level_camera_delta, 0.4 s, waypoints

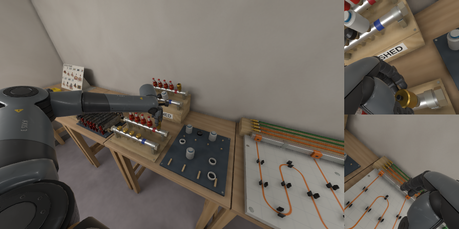R 470 173 101, 0 100 -1, 38 1 93, 96, tips 17 -13 122, 29 106 123, 6 107 125, -18 107 121. L -84 439 537, -4 98 -21, -15 -21 -97, 34, tips 16 -21 124, 26 -72 125, 6 -72 125, -13 -40 66. Base. Head 22 36. Camera 577, 0 58 81, 100 0 0

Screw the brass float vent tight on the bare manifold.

R500500500 L499500501501443500499t500500500i500499500m500501500r500500500 B500500500
